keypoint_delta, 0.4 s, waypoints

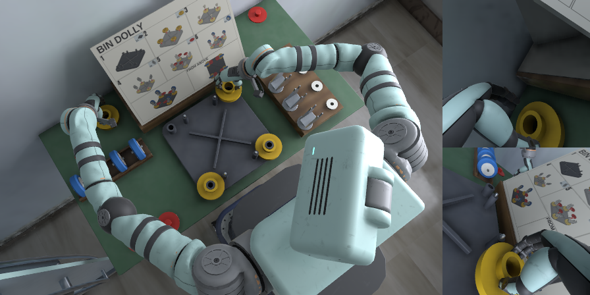R 28 1005 482, 1 100 2, -98 1 19, 35, tips 12 16 104, 20 64 105, 6 64 105. L -389 1032 403, 0 100 0, 20 0 -98, 60, tips 13 -3 105, 20 -76 105, 5 -76 105. Base. Camera 1089, 0 96 26, 100 0 0

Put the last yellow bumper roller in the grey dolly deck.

R500507500486499503515499497t502526492i499486497m499487496 L500500500501500495499500504t500500500i500500500m500500500 B500500500
